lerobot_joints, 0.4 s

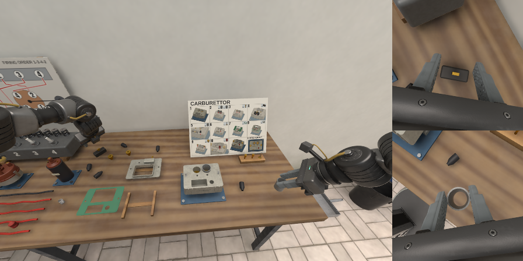R joints 87 65 -87 130 -58 -4 -85, 460 -258 1010, 28 47 -84, 85 -52 0, 34. L joints 95 50 -116 70 -65 -25 -8, 625 612 945, 28 52 -81, 88 -47 0, 50. Torso joints 768. Base. Camera 135 10 1474, 77 9 -63, 12 -99 0
{"right_j1.pos": 86.9, "right_j2.pos": 65.1, "right_j3.pos": -86.7, "right_j4.pos": 130.1, "right_j5.pos": -58.3, "right_j6.pos": -3.9, "right_j7.pos": -85.1, "right_grip.pos": 31, "left_j1.pos": 95.0, "left_j2.pos": 49.8, "left_j3.pos": -116.2, "left_j4.pos": 69.8, "left_j5.pos": -65.1, "left_j6.pos": -25.0, "left_j7.pos": -7.8, "left_grip.pos": 45, "t1.pos": 767.6, "forward.pos": 0.0, "left.pos": 0.0, "turn_left.pos": 0.0}

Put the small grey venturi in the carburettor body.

{"right_j1.pos": 88.6, "right_j2.pos": 48.7, "right_j3.pos": -85.9, "right_j4.pos": 124.6, "right_j5.pos": -61.2, "right_j6.pos": -9.0, "right_j7.pos": -74.4, "right_grip.pos": 22, "left_j1.pos": 95.0, "left_j2.pos": 49.9, "left_j3.pos": -116.2, "left_j4.pos": 69.9, "left_j5.pos": -65.1, "left_j6.pos": -25.0, "left_j7.pos": -7.8, "left_grip.pos": 45, "t1.pos": 767.5, "forward.pos": 0.0, "left.pos": 0.0, "turn_left.pos": 0.0}
